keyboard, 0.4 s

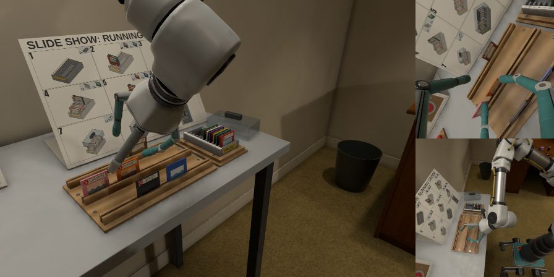R -154 263 476, -50 72 49, 51 69 -51, 64, tips 0 -38 199, 33 19 200, -33 19 200. Base. Camera 350, 0 45 89, 100 0 0

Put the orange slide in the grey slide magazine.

> a7 f15 w7
